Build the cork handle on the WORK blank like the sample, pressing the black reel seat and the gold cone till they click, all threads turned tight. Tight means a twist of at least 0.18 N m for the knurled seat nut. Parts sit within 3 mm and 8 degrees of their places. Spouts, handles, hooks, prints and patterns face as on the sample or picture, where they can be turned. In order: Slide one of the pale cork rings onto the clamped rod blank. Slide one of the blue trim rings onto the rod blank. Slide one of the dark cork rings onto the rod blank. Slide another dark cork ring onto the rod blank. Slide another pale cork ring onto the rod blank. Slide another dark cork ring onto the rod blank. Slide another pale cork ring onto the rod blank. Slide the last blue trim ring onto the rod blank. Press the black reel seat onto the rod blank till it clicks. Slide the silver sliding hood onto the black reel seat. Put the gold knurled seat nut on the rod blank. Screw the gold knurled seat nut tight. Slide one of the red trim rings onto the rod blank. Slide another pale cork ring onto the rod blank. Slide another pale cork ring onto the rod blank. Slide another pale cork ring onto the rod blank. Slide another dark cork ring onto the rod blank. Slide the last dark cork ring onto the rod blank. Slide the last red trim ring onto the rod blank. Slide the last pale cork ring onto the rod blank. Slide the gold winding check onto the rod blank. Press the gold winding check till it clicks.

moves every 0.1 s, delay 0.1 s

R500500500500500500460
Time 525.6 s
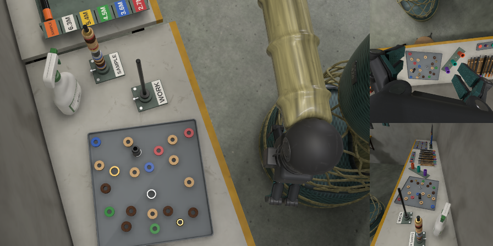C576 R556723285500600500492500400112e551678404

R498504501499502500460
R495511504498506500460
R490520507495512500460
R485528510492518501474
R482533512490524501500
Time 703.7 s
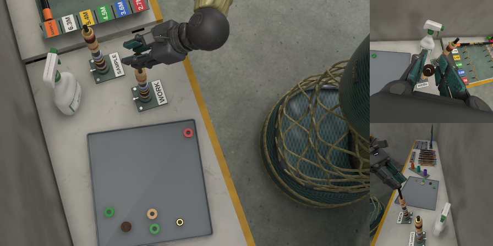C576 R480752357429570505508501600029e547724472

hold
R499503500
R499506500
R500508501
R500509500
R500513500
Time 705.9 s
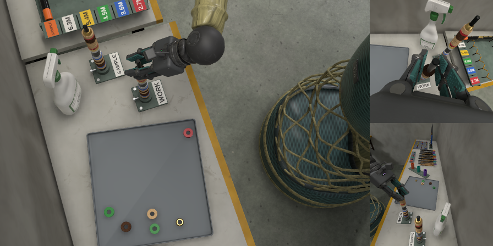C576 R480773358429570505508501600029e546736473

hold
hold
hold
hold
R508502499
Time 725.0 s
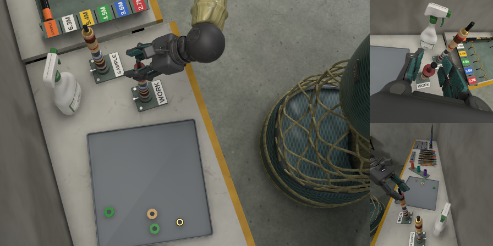C576 R480769357429571505508501600045e545737472

R508502499
R517505498
R527509497
R532512495
R529515488500499500500
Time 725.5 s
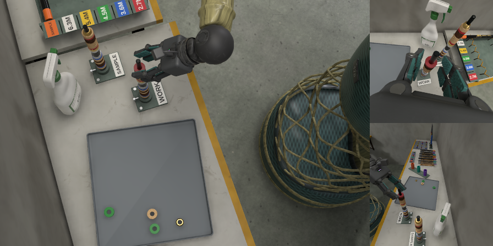C576 R486771357429570505508501600045e546737473

R521517478500497500500e492509488
R512520466500493499500e488513479
R505523456501490499500e484514472
R499523451500488500500e485513468
R496522449500487500500e486512471
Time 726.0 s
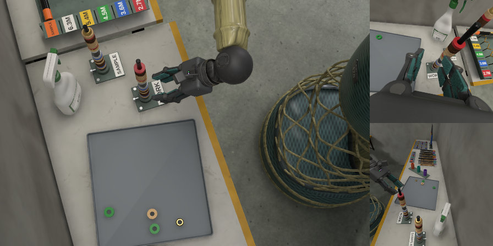C576 R496781343429571499499501600045e541743464

R495523449500485500500e487516472
R493520449499483501500
R494524449499483500500
R493523450500483500500
R493523450500482500500
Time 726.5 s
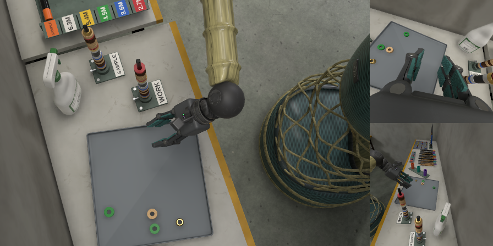C576 R494793315432571479472501596045e535749448

R493523450499482500500e494518475
R493524451499483500500
R493525452499484501500
R493527452499485501500
R493528454499486500500
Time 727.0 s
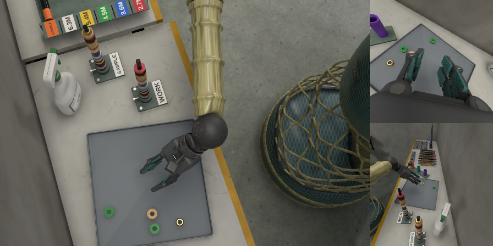C576 R491806288442571460444500583045e531757431

R493528458499489500500
R493527464500491500500e499518471
R495522475e500516478
R496517487499498501500
R498509496499499501500
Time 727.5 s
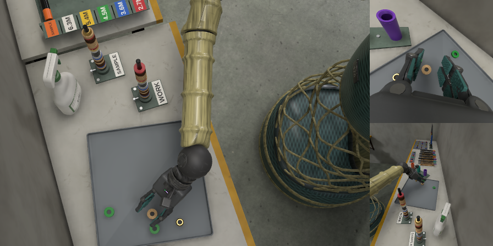C576 R488821267450571450430501571045e530765415

hold
hold
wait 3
R499500501
hold
hold
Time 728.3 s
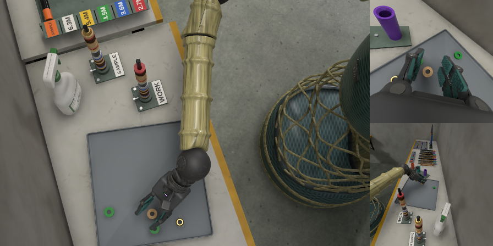C576 R487823266450570449429501570045e530766414

hold
R501506500
R500512500
R500515500
R500513499
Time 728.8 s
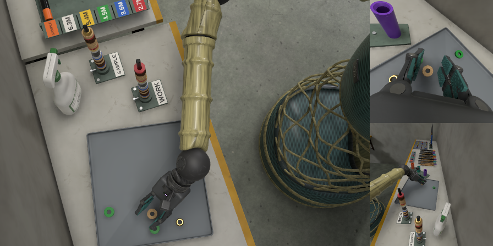C576 R487826267450570449429501570045e530768414

R501508499
R501503500
hold
R500500500
hold
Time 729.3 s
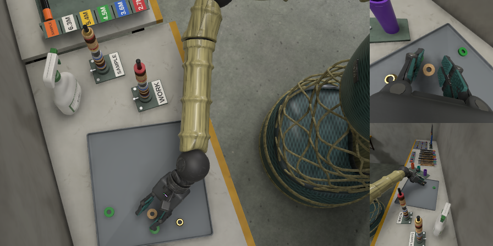C576 R487830267450570449429501570045e531770414

hold
R500500500500500500460
R500500500500500500460
R500500500500500500460
R500500500500500500469
R500498500
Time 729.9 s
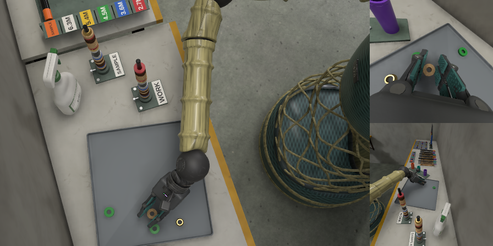C576 R487830267450570449429501570028e531770414

R500492501
R500483502
R500470508500502500500
R500460515500504500500
R498454523500506500500
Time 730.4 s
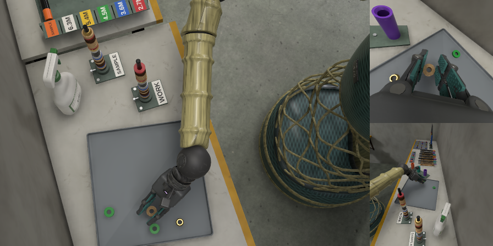C576 R487820269449570450430501572028e530766416

R498454528500509499500e500476522
R498455532501511499500
R498457535501512500500
R497459538500514500500
R497460540500515500500
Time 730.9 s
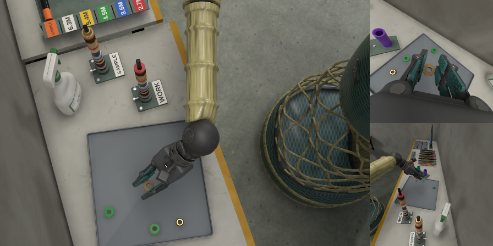C576 R486796286441570460444501583028e530752428

R497462541501515500500
R497463541501515500500e505480520
R497463542500516500500e506480520
R496464544500516500500e507478520
R497464545501516500500
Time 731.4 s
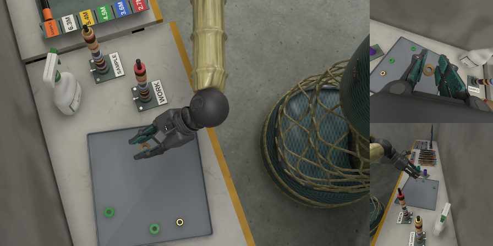C576 R484775308432570477470501595028e533739440

R497466545501515499500
R497468546500515499500
R497469547500514500500
R497472549501513500500e513485528
R497475550501511500500e514489529
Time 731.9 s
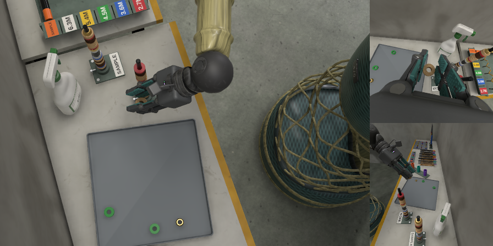C576 R482757333429570496495501600028e538728453

R496483549500509499500e515495531
R496490546500507500500
R498498535501504500500
R499502522501502500500
R499503510
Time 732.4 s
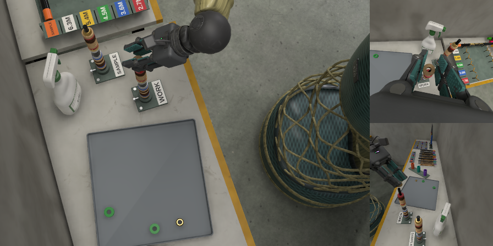C576 R481751356429570505507501600028e546725469

hold
hold
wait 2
R500504499
R500507499
R500508499
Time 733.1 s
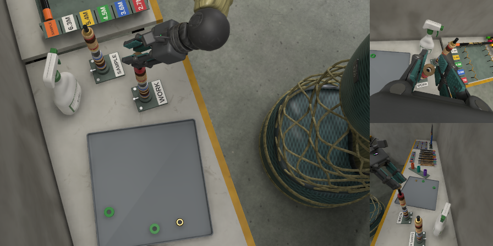C576 R480752358429570505508501600028e547725471

R500508500
R499513500
R499518500
R499519500
R499518500
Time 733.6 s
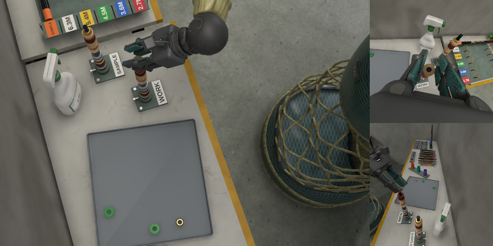C576 R480759357429570505508501600028e546728472

R499516500e499512502
R500515500
R499513500
R498510500
R498511500
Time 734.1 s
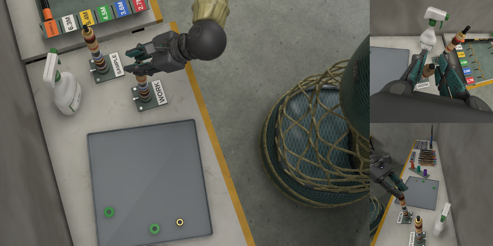C576 R480766357429570505508501600028e546733472

R497513500
hold
hold
R499507500
R500501499500500499516
R500500499
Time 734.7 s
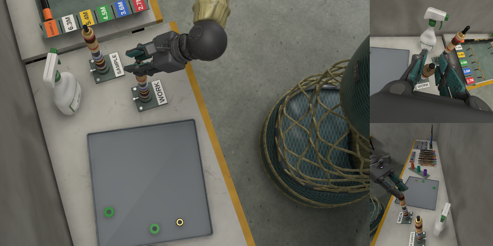C576 R480766357428570505508501600028e546733472

hold
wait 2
R500500500
hold
hold
R507502499
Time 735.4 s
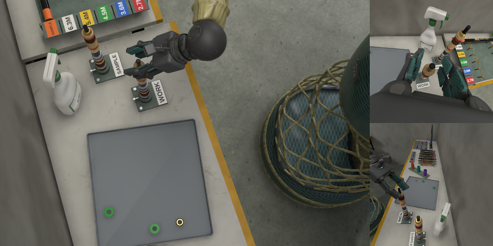C576 R480766357429570505508501600044e546732472

R516505498
R527509497
R533512495e500506502
R531515488500501498500e494509492
R526517480499502496500
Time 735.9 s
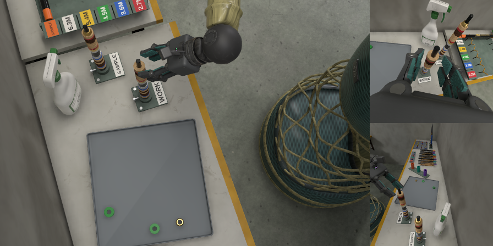C576 R491769356429570505508501600044e546734473

R520520467498503494500
R514522457498504492500
R509522452498505491500
R507522451497505490500
R506522451496506489500e483521451
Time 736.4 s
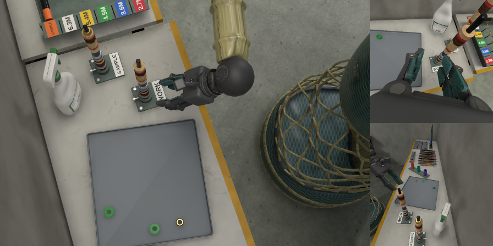C576 R501780338438578507514503599044e537739455

R504522452496507488500e485523450
R504523452496507487500
R504522451495507487500
R506525452495506487500e493502456
R504523453495506487500
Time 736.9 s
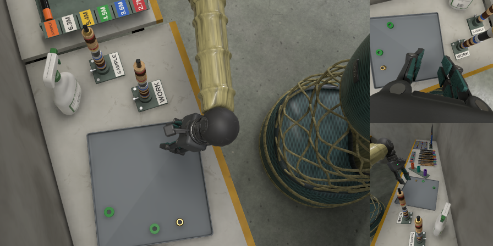C576 R504792312459591508528504596044e530750427

R504523453495507488500
R504526453495507488500
R504527454496506488500
R504527455496506489500
R504528455496506491500e506528460
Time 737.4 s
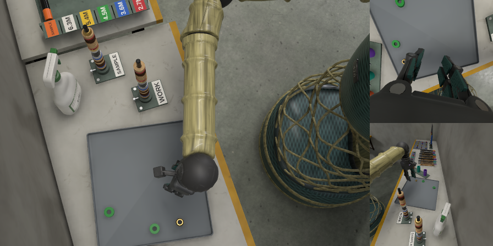C576 R506806286483598505541503591044e529757403

R503529457496505492500
R503530461497504493500
R501528468498503495500
R500524479498501497500
R498518491
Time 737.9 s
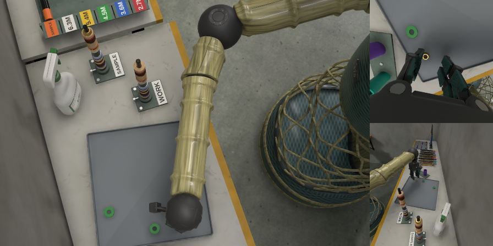C576 R508822264499600501549500587044e534769382

R498510498
hold
hold
hold
R500506501500501500493
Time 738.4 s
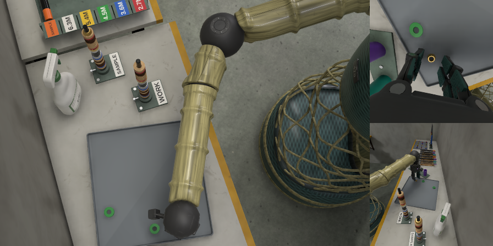C576 R508827261500600500549500587044e535772379

R500512500
R500514500500500500500
R500512500
R500509500
hold
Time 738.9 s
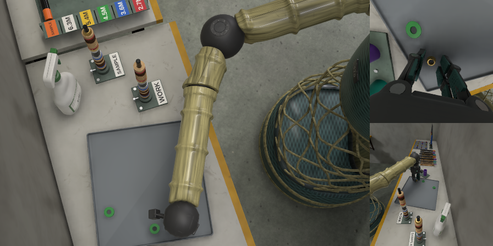C576 R508832261500600500550500587037e535774379

R500501500
hold
hold
R500500500500500500479
hold
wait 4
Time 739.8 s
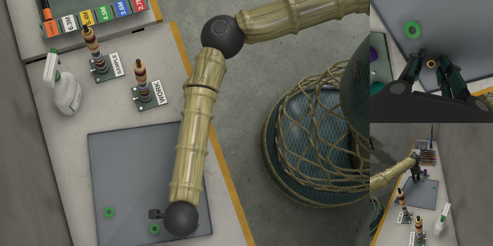C576 R508833261500600500550500587037e535775379

hold
hold
R500496501
R500488501500500500496
R499477505
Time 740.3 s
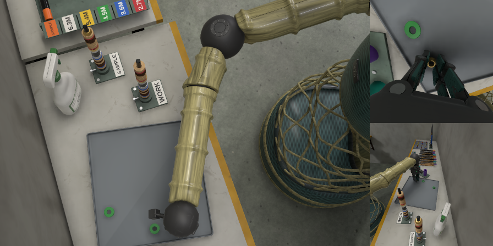C576 R508832262500600500550500587019e535774379

R498467511
R495459518e493482517
R494456525e493482523
R492457530e493481527
R491459533e494481530
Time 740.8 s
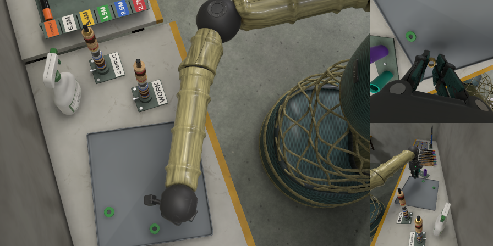C576 R506812271499600499550501587019e532766387

R491461536
R490462538
R490464539e497472536
R490465540e498465537
R489465540e499470536
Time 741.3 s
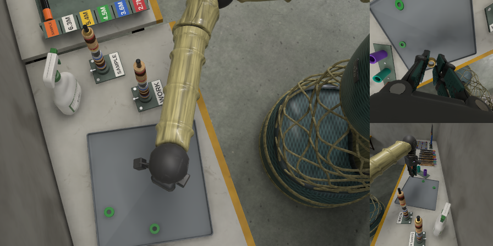C576 R500791291499600499550501587019e529754405

R489467541e502469536
R489468542e504462536
R489467542
R489468542
R488470543e510469536
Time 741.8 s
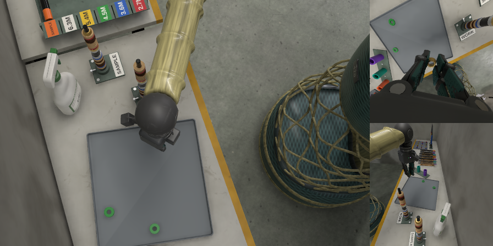C576 R494773313499600499550501587019e530737425

R488471544e511468534
R489471544
R488475545
R487478547e515475533
R488482547e516476533
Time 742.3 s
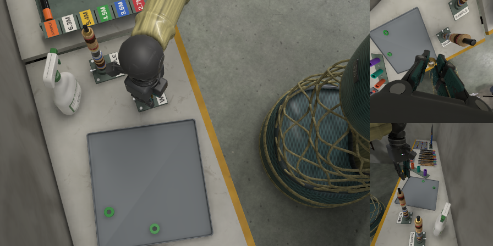C576 R487759337500600499550501587019e535724444

R490486544
R490496537
R492503526
R496504514
hold
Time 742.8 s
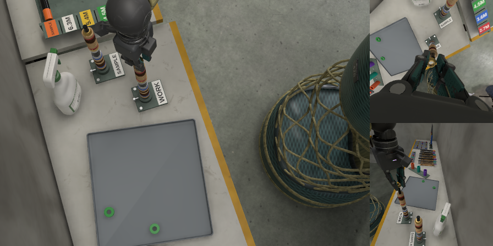C576 R481755357500600499550501587019e542719459

R500500501
hold
R500500500
R500501499
R500504499
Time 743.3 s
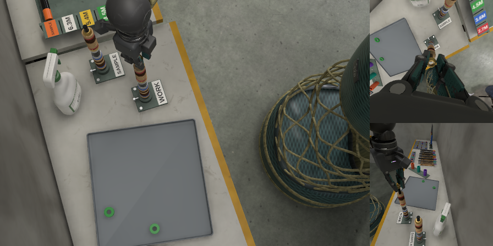C576 R481755358500600500550500587019e542719460

R499506500
R499506500
R500506500
R501506500
R500505500
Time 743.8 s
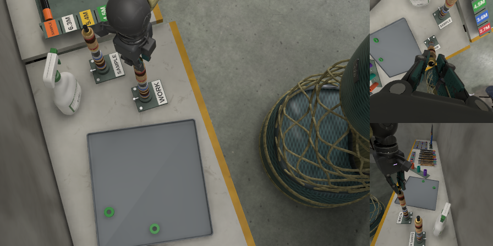C576 R481758357500600500550501587019e542720460

R500502500
hold
hold
hold
R500506500
R501512500
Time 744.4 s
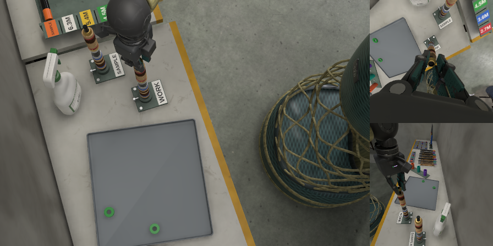C576 R481760357500600500550500587019e542721460

R501513500
R501510500e499508501
R501507500
R500506500500500500510
R500503500500500500508
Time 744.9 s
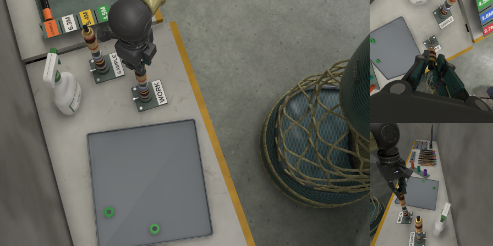C576 R481765357500600499550501587019e542724461

hold
hold
R500498499
R501493499
R501489500
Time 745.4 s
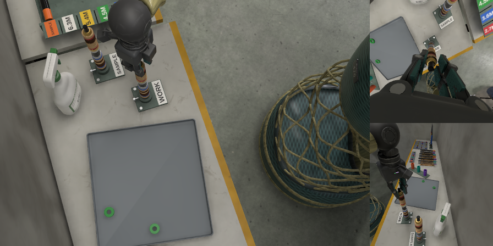C576 R481765357500600499550501587027e542724461

R500490500
R500495500
hold
R500500500500500500483
hold
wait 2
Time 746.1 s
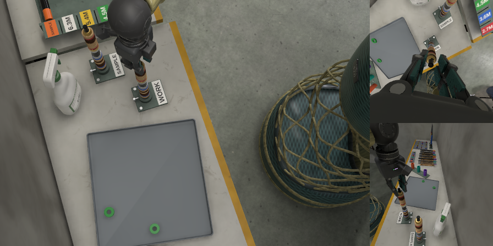C576 R481762358500600499550501587027e542722461

hold
hold
hold
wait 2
R501503500
R501507500
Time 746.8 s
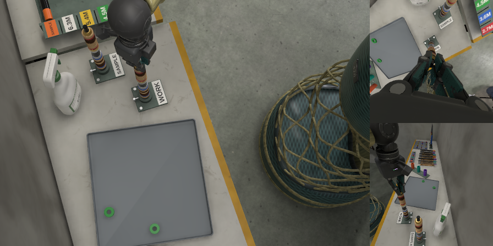C576 R481762358500600499550501587010e542722461

R500509500
R500509499
R500514499
R499518499
R499520500
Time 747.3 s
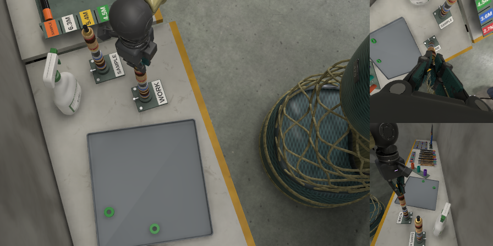C576 R481764358499600499550501587010e542723461

R499521500
R499522500
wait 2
R499516499
R499511499e498507499
R499506500
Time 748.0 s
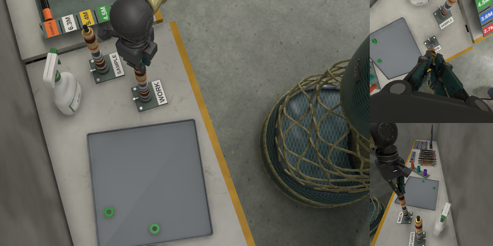C576 R481764358499600499550502587010e542723461

R500500500501500499534
R500492500
R500483499500500500500
R501471499
R503465498e502484496
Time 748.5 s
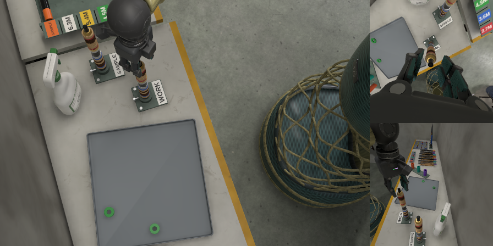C576 R481760358500600500550500587044e542721460

R510467494e503480495
R520474488e507470496
R530480482e508471497
R535486479e505481497
R528493483e501492497
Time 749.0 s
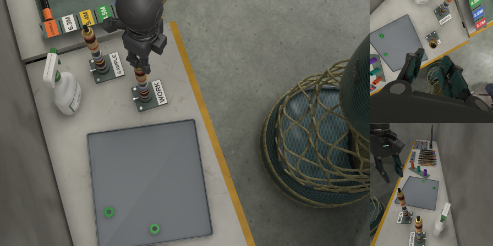C576 R489745353500600500550501587044e545708458

R519497489
R510500494
hold
hold
hold
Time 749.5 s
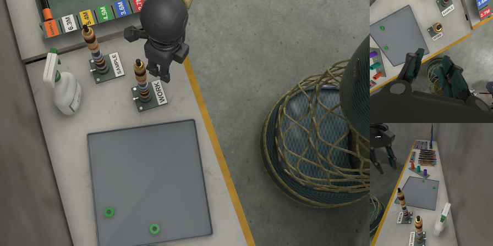C576 R499743348500600500550500587044e545706457

hold
hold
hold
hold
hold
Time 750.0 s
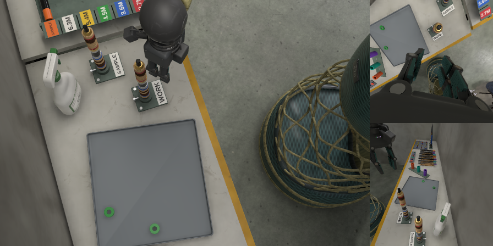C576 R499743348500600500550500587044e545706457

hold
hold
hold
hold
hold
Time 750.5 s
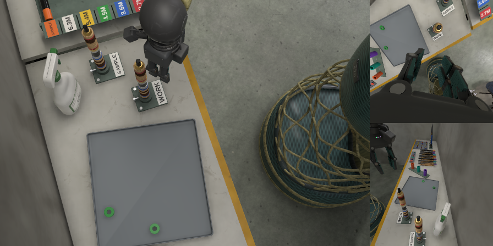C576 R499743348500600500550500587044e545706457

done
